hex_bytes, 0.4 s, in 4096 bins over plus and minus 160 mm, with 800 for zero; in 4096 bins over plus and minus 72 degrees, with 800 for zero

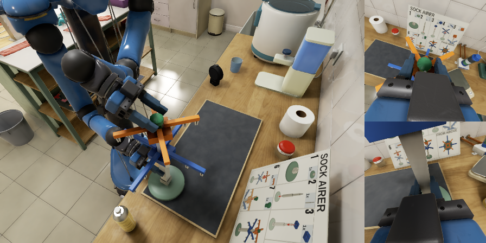R -72 688 350, 84 27 -48, -49 0 -87, 26. L -67 397 347, 80 54 -28, -33 0 -94, 53. Base. Camera 1832, 0 76 65, 100 0 0

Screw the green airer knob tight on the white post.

800800800800800800DA77F97F47FB9A68046F9B0E800800800
